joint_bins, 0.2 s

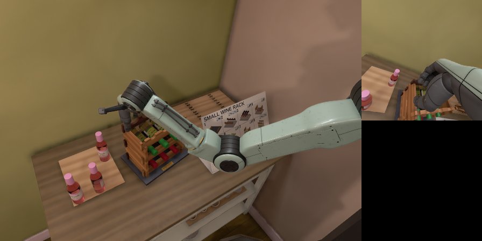R joints -63 42 85 -33 -102 50, 481 565 365, 3 7 -100, 100 -1 3, 38, tips 19 28 148, 30 85 150, 8 85 150, -14 48 79. Torso joints 833. Base. Camera -182 585 1012, 68 -24 -70, -28 -96 6

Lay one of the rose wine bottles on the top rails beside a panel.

118 146 99 119 130 165 84 128 128 128 128 128 128 128 128 128 128 128 128 128 128 128 128
